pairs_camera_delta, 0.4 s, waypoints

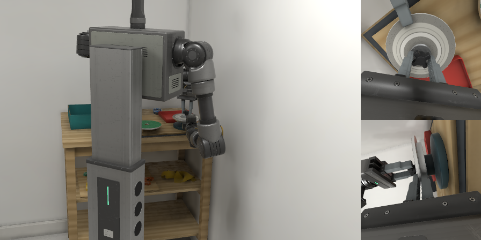R 45 6 2156, -11 -27 96, -4 96 27, 6. L 36 -46 2220, -4 96 27, -90 -15 41, 32. Base. Camera 651, 4 -96 -27

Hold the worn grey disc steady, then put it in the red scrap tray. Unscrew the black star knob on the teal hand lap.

R: position x=+0 y=+0 z=-1 rotation rx=+0.2 ry=+0.1 rz=-0.1 grip=-6 | L: position x=+0 y=-3 z=+0 rotation rx=-0.2 ry=+0.1 rz=-0.4 grip=+18 | base forward=+0 left=+0 turn_left=+0.0
